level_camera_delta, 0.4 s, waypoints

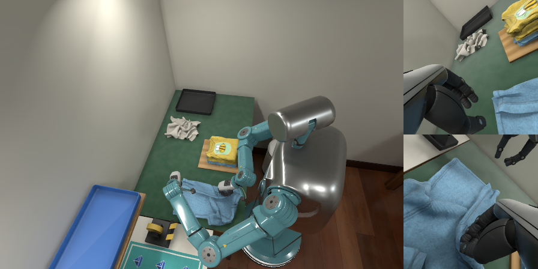R 73 1139 486, 9 99 -4, -95 10 29, 0, tips 15 41 123, 20 54 125, 4 53 123. L -178 1073 518, -1 100 7, 20 7 -98, 25, tips 15 -27 124, 21 -67 126, 4 -67 125. Base. Camera 1195, -4 78 62, 100 5 0

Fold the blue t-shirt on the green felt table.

R499484506501490503500t502517493i500488495m500498498 L500500500500500500501t500500500i500500500m500501500 B500500500
